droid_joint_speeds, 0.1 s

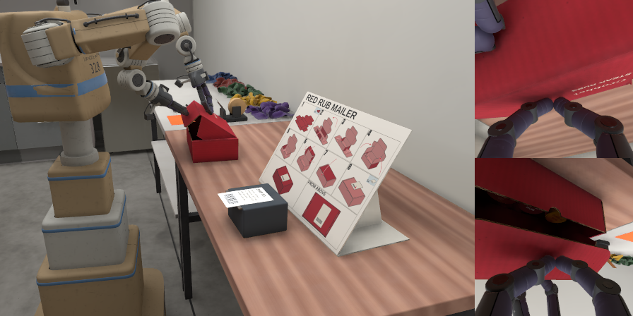R joints 103 0 -117 133 -66 -63 96, 372 -7 149, 67 47 -58, -57 82 1, 0, tips 0 -6 146, 0 9 147. L joints 107 -4 -107 81 -67 1 69, 465 13 149, 32 -11 -94, 31 95 0, 0, tips 0 8 146, 0 -8 147. Torso joints 540. Base. Camera 334 -1416 502, 15 92 -35, 99 -16 0

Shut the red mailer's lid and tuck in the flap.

[-0.23, 0.32, -0.21, -0.23, 1.12, -0.13, -1.30, 1.00, 0.000, 0.008, -0.013, 0.000, -0.012, -0.019, -0.02, 0.00, -0.01, 0.00, 0.01, -0.02, 0.00, 1.00, 0.000, -0.087, -0.051, 0.000, 0.134, -0.080, 0.000, 0.000, 0.000, 0.00]
